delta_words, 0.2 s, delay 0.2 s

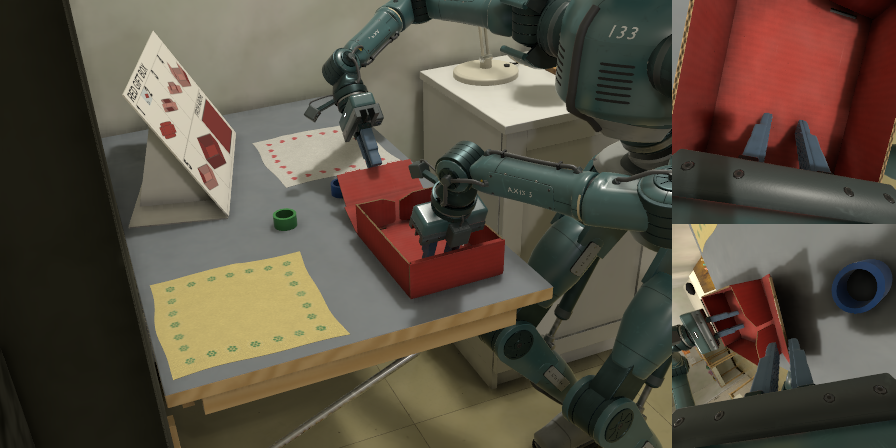R 30 628 1357, 25 69 -68, -24 73 65, 14. L 124 690 1105, -13 93 33, 93 0 36, 30. Base. Camera 1488, -3 49 87, 100 7 0

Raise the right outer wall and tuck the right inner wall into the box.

R left 8 up 1 away 18 tipnear 6 tipright 2 L down 4 tipaway 0 B500500500
